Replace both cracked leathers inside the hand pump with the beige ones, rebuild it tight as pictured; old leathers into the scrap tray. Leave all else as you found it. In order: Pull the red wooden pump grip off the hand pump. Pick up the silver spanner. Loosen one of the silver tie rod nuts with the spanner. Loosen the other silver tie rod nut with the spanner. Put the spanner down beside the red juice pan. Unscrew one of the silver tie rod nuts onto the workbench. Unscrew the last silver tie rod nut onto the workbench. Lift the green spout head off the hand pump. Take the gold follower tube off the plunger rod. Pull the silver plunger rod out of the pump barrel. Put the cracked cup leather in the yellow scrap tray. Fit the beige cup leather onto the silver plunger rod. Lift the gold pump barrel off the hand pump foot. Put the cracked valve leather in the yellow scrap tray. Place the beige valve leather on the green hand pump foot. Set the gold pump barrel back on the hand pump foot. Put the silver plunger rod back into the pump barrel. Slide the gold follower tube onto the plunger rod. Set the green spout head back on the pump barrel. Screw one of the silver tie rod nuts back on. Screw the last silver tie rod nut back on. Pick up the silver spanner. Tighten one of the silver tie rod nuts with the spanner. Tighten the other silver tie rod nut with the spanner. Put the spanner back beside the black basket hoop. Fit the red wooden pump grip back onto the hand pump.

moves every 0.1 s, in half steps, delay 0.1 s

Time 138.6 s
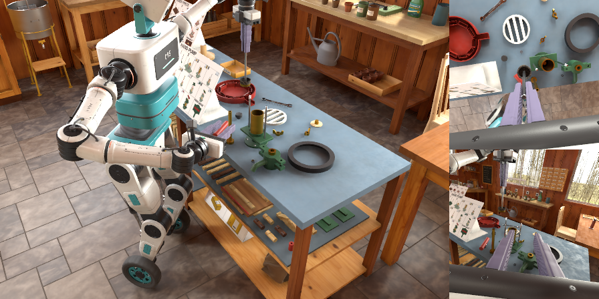C537 R503680524547514587588500453040e397658471 L524667645500600500554500416008e497622712

L488578521
L490592517
L493602513e492540525
L495616512
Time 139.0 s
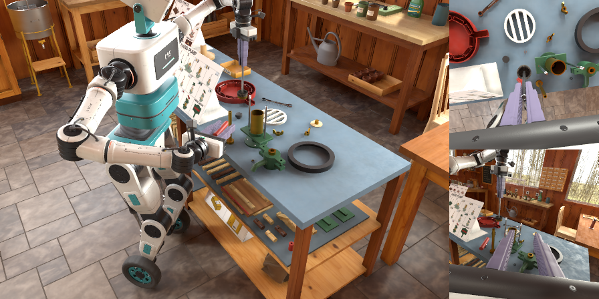C537 R503680524547514587588500453040e397658471 L522688649500600500554500416008e495632719

L495624508
L496622504
L498608502
L498562500
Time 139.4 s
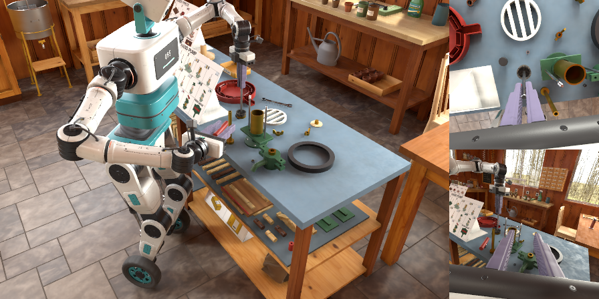C537 R503680524547514587588500453040e397658471 L521715650500600500554500416008e495641721

L500516500
hold
L500498500
L500502500
L500520500
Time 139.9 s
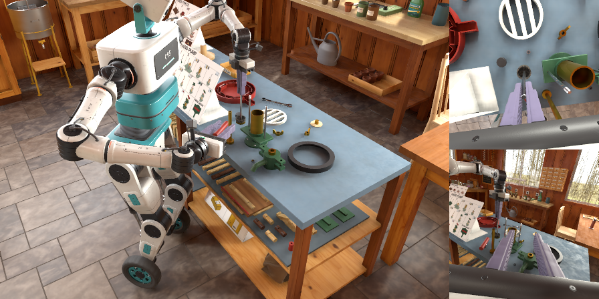C537 R503680524547514587588500453040e397658471 L521718650500600500554500416008e496642720

L500536500498500500500
L500532500
L498520500500500500532
L500508500
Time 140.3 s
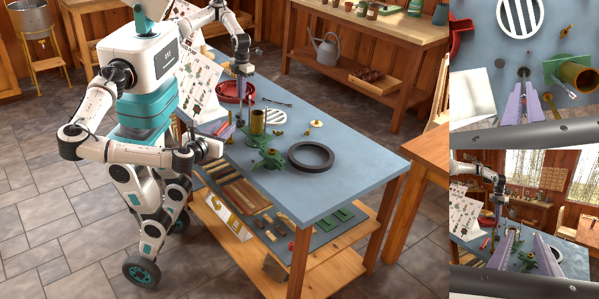C537 R503680525547514587588500453040e397658471 L521724650500600499554499416008e496643721

hold
L500500500
hold
hold
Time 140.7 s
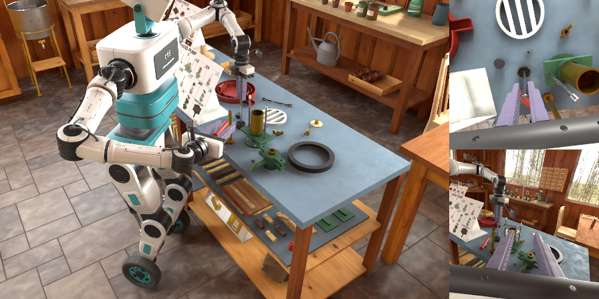C537 R503680525547514587588500453040e397658471 L521725650500600500554500416038e496644720

hold
hold
L500452500
L500410500500504500530
L500424500496522504500
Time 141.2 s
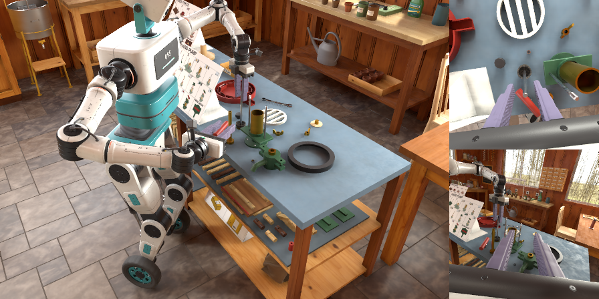C537 R503680525547514587588500453040e397658471 L521717650500600499554499416040e495642721

L500458502491542507500e487492509
L502478504485566511500e483498514
L506486505477584510500
L507494507473590505500
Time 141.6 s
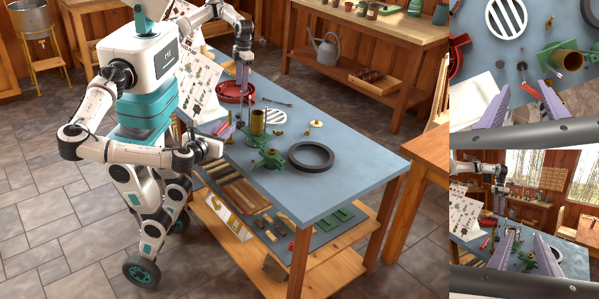C537 R503680524547514587588500453040e397658471 L521709651493599491517493402070e491642724

L509500511472592503500
L509504509468590501500
L507506507464590497500
L507506507461588492500
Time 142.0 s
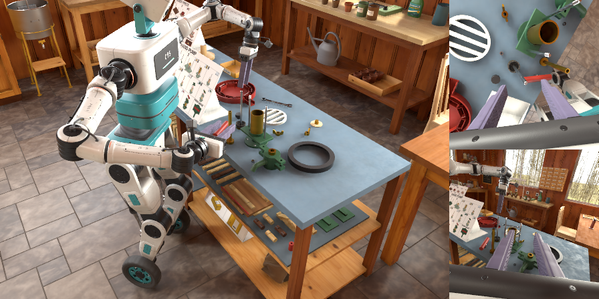C537 R503680524547514587588500453040e397658471 L523709653480595477452470418070e489646726

L507506509459586490500
L507508509457584488500
L507514507453582483500e502506498
L506520505450580481500e504502496
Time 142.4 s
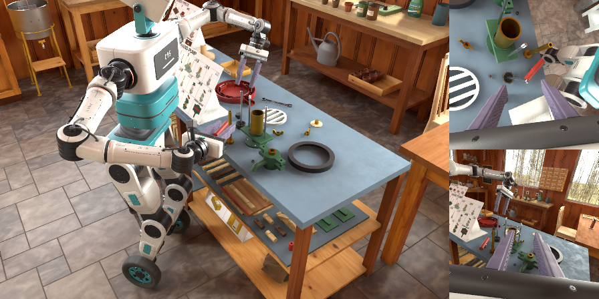C537 R503680524547514587588500453040e397658471 L525710654468588464412458477070e489648727

L506522505448578479500
L506528505446576475500
L504534504446570473500
L502540504454556477500
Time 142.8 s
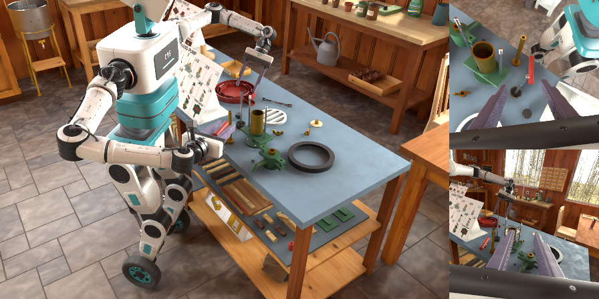C537 R503680524547514587588500453040e397658471 L526715655458578454411474537070e491650725

L502546504466540483500
L504554504481522490500
L504558504
L504564502500500498500
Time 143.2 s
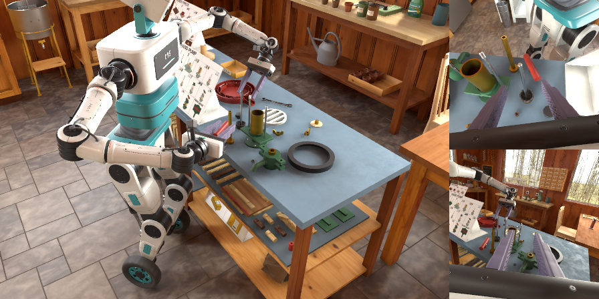C537 R503680524547514587588500453040e397658471 L526727656452570448426500567070e495655722

L502570502
L502580502
L502580500e520522478
L500550500
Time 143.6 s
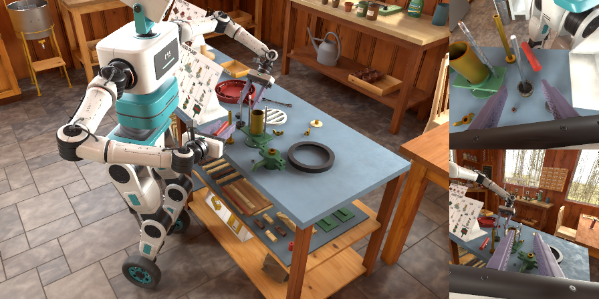C537 R503680524547514587588500453040e397658471 L527741657452570448426500567070e498659719

L500516500
hold
hold
L484524480
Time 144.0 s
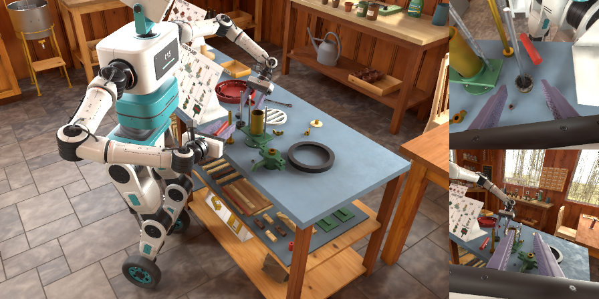C537 R503680524547514587588500453040e397658471 L527748657453571448426500567070e500660717

L465550462
L465548462
L476534474
L487518487
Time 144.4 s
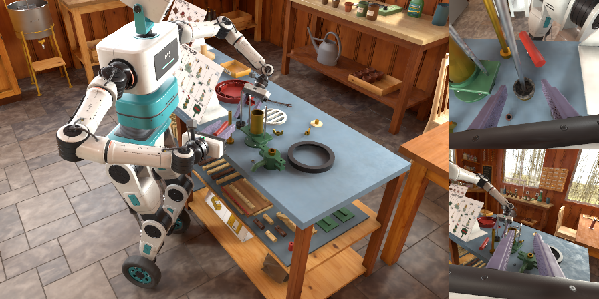C537 R503680524547514587588500453040e397658471 L521756650453571448426500567070e501664715

L496506496
hold
L500500500500500500460
L500500500500500500460
L500500500500500500460
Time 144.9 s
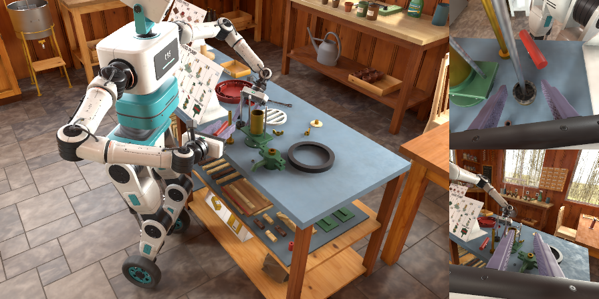C537 R503680524547514587588500453040e397658471 L520758649453571448426500567070e501664715

hold
L500500500500500500460
L500500500500500500460
L500500500500500500490
L500498500500500500490
L500498500500500500490
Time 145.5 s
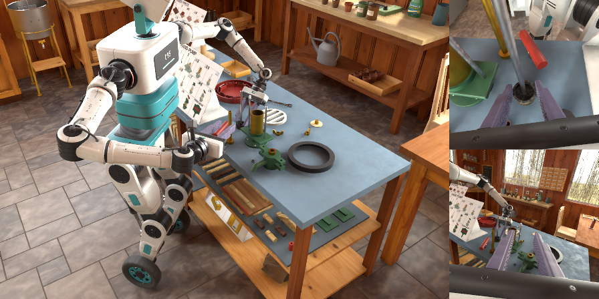C537 R503680524547514587588500453040e397658471 L520758649453571448426500567046e501664715

hold
hold
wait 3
L500464500
L500426500
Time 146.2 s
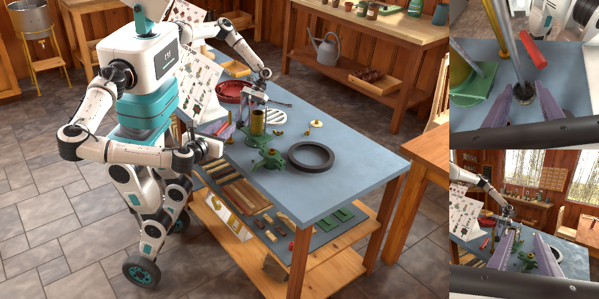C537 R503680524547514587588500453040e397658471 L520755649453571448426500567046e500663716

L500412500
L500414500e480466522
L500416500e480470520
L500416500e482478516
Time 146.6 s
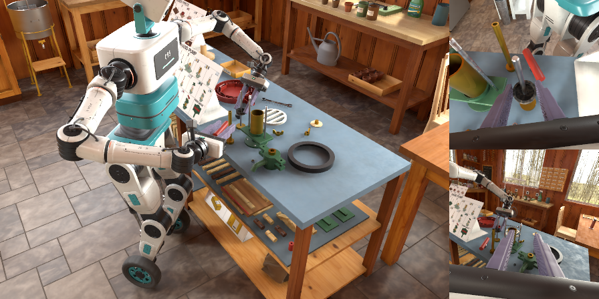C537 R503680524547514587588500453040e397658471 L520735649453571448426500567046e495656722

L500414500e485482515
L500414500e485480515
L498416500e485484511
L498416500e489486507
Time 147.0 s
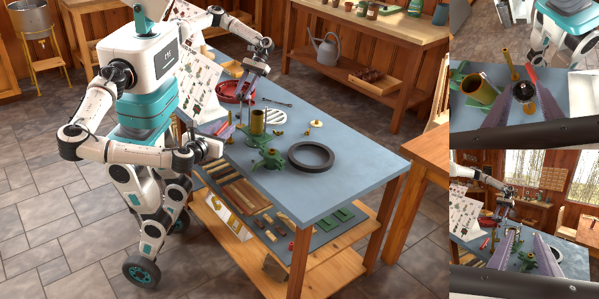C537 R503680524547514587588500453040e397658471 L520718649453571448426500567046e492652725

L499420506e489486507
L500428516502498502500
L501452534515488510500
L501478554532474517500
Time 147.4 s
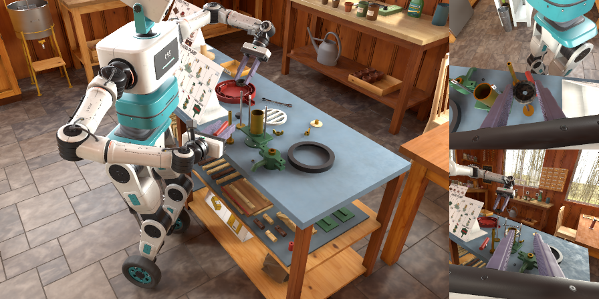C537 R503680524547514587588500453040e397658471 L520701653453573449423495563046e488649727

L501506576550458523500
L501526597562448526500
L501536609564442524500
L501540611564440520500
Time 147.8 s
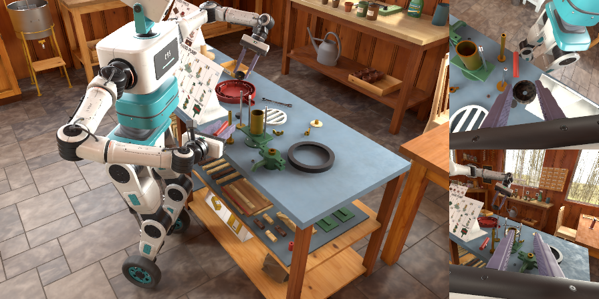C537 R503680524547514587588500453040e397658471 L520705673455582465411460521046e483649730

L501540613565438514500
L501540615565436510500
L503540615564434506500
L503540615562434502500
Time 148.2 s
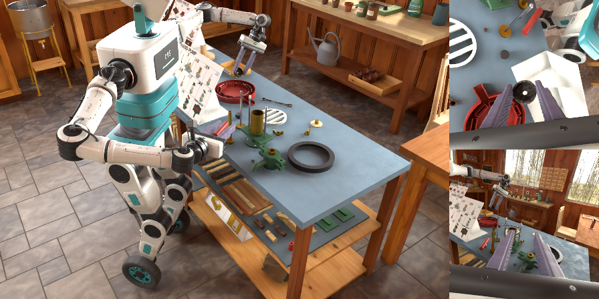C537 R503680524547514587588500453040e397658471 L520714698459590486421457456046e477651733

L503538613561432496500
L503538613559432492500
L503538615557432488500
L505536615556430481500e471510507
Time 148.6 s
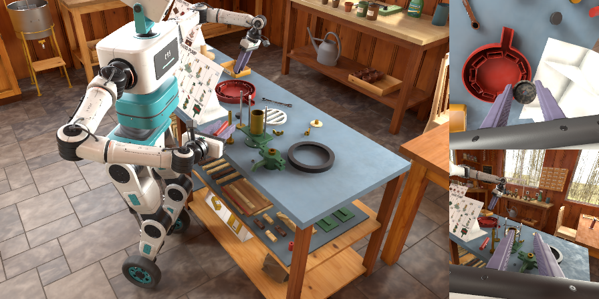C537 R503680524547514587588500453040e397658471 L520721720464593505452486413046e472652735

L505536613554430477500e471512507
L505536613553432473500e473508505
L505536613551432469500e471506505
L505534613550432463500e477508506
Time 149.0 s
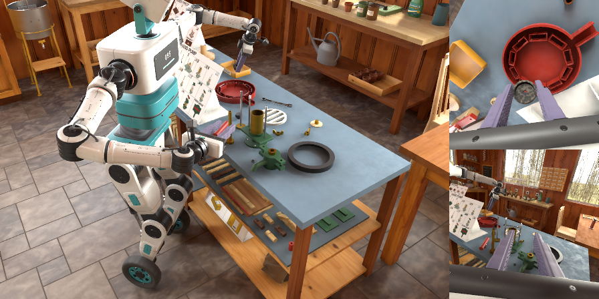C537 R503680524547514587588500453040e397658471 L520730749473592528513533406046e465654737

L505534613546434458500
L505536613544436456500
L505534613543436452500
L507532613541438446500
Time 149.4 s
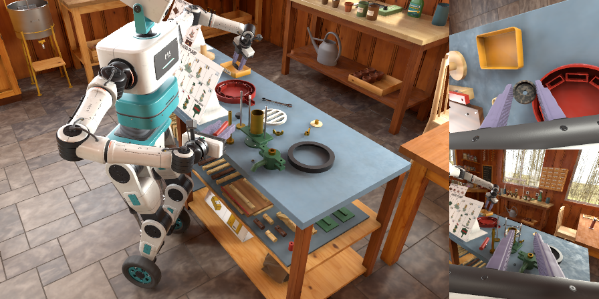C537 R503680524547514587588500453040e397658471 L521738774482586548567547442046e462655738

L507532613538440441500
L507534611536442439500
L507532611534446437500
L506530603530452439500
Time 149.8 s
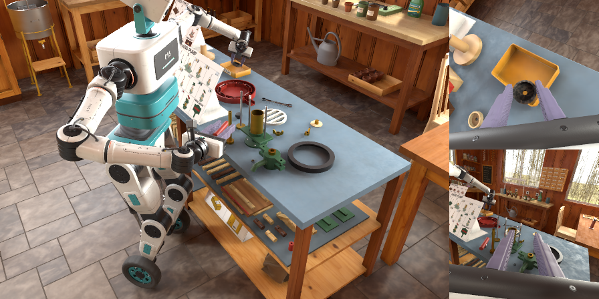C537 R503680524547514587588500453040e397658471 L521744796491577563596523486046e463655738

L504518561516472459500
L504506518506492484500
hold
hold
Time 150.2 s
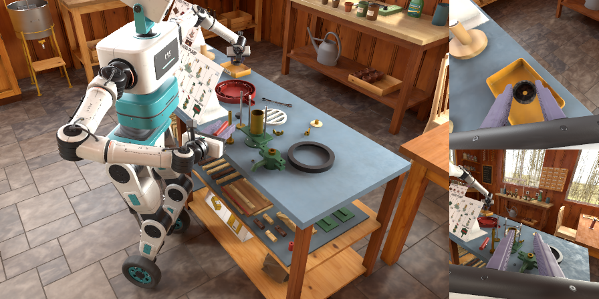C537 R503680524547514587588500453040e397658471 L522747807497571571600500505046e468655737

hold
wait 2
L502502498
hold
hold
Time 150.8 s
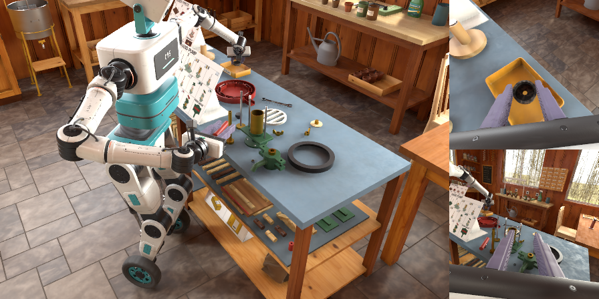C537 R503680524547514587588500453040e397658471 L522747807497571571600500505046e468655736

hold
L500530502
L498560502
L500558500500500502500
L500542498498500502512e534522481
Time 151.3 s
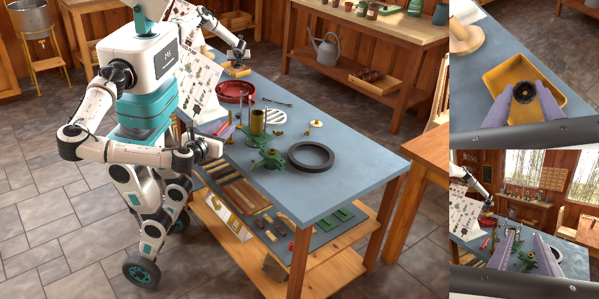C537 R503680525547514587588500453040e397658471 L522755807497571571600500505046e477657733

L500522498
hold
L500500498
hold
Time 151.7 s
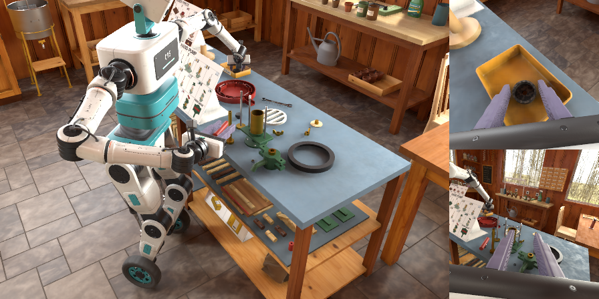C537 R503680525547514587588500453040e397658471 L522760807496571570600501505058e479659732

L500500500
hold
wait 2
L498456500
L494414497500498500512
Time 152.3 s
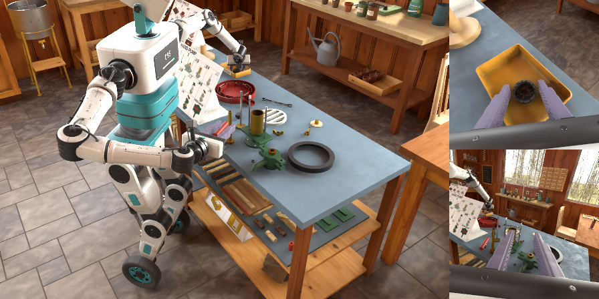C537 R503680524547514587588500453040e397658471 L522759807496571570600501504058e476657734

L475418490502490500500
L454446479502480502500e452484517
L427482467504460504500e481492506
L402510454508444505500e508500499
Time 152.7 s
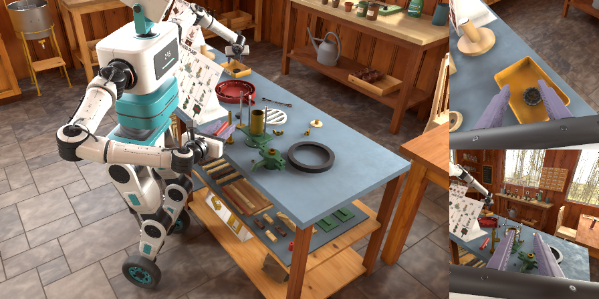C537 R503680524547514587588500453040e397658471 L514743804488571570599501516070e464653738

L389526445509438507500e523504494
L381532440513438507500
L377532438517438510500
L387528441517444510500
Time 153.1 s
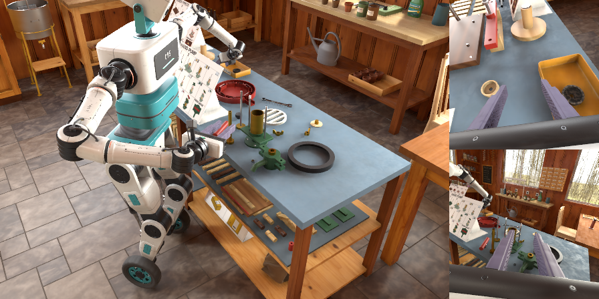C537 R503680525547514587588500453040e397658471 L490749791455564562581501558070e469654736

L431516463511464507500
L475506488
hold
hold
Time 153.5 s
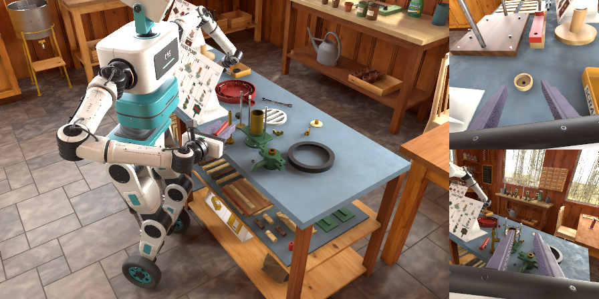C537 R503680524547514587588500453040e397658471 L478752785440557555567500574070e472656735

L476522520
L452542538
L454540538
L469528527
